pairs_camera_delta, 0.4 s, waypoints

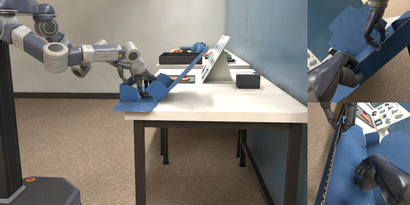R -42 -30 1535, 3 97 22, 53 -20 82, 10, tips 16 37 122, 21 60 123, 4 63 124, -13 66 121, -28 69 109. L -119 -95 1674, 25 96 13, -92 19 34, 4, tips 16 -41 121, 21 -61 124, 4 -59 123, -12 -61 122, -27 -63 109. Base. Camera 1090, -1 -98 -21

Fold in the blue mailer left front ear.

R: position x=-2 y=+12 z=+0 rotation rx=-0.6 ry=-0.3 rz=+0.8 grip=+28 thumb thumb_x=-2 thumb_y=-18 thumb_z=+4 index index_x=+1 index_y=+13 index_z=+4 middle middle_x=-1 middle_y=+7 middle_z=+3 little little_x=+0 little_y=+0 little_z=+0 | L: position x=+1 y=+1 z=-1 rotation rx=+0.0 ry=+0.1 rz=+0.0 grip=+5 thumb thumb_x=+0 thumb_y=+2 thumb_z=+0 index index_x=+0 index_y=-1 index_z=+0 middle middle_x=+0 middle_y=-2 middle_z=+0 ring ring_x=+0 ring_y=-2 ring_z=+0 little little_x=+0 little_y=-2 little_z=+0 | base forward=+0 left=+0 turn_left=+0.0
